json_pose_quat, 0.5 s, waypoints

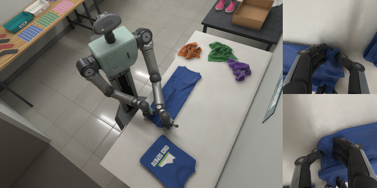R 399 9 821, -5 13 -99, -38 92 14, 23, tips 0 -24 145, 23 18 147, 0 17 147, -23 17 146. L 563 83 821, -5 13 -99, 39 -91 -14, 21, tips 0 23 145, 23 -17 147, 0 -15 147, -23 -17 147. Base. Camera 1043 -244 2266, -51 18 -84, 53 84 -14
{"right": {"position": [0.399, 0.009, 0.821], "rotation": [0.013, 0.193, -0.979, -0.067], "gripper": 0.023, "thumb": [0.000, -0.024, 0.145], "index": [0.023, 0.018, 0.147], "middle": [0.000, 0.017, 0.147], "ring": [-0.023, 0.017, 0.146]}, "left": {"position": [0.563, 0.083, 0.821], "rotation": [0.068, -0.977, -0.202, 0.012], "gripper": 0.021, "thumb": [0.000, 0.023, 0.145], "index": [0.023, -0.017, 0.147], "middle": [0.000, -0.015, 0.147], "ring": [-0.023, -0.017, 0.147]}, "base": [0.000, 0.000, 0.000]}

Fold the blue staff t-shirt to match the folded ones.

{"right": {"position": [0.396, 0.013, 0.818], "rotation": [0.014, 0.194, -0.978, -0.070], "gripper": 0.007, "thumb": [0.000, -0.017, 0.144], "index": [0.023, 0.008, 0.146], "middle": [0.000, 0.006, 0.146], "ring": [-0.023, 0.008, 0.146]}, "left": {"position": [0.560, 0.088, 0.818], "rotation": [0.071, -0.977, -0.202, 0.014], "gripper": 0.000, "thumb": [0.000, 0.016, 0.145], "index": [0.023, -0.007, 0.147], "middle": [0.000, -0.006, 0.146], "ring": [-0.023, -0.008, 0.147]}}
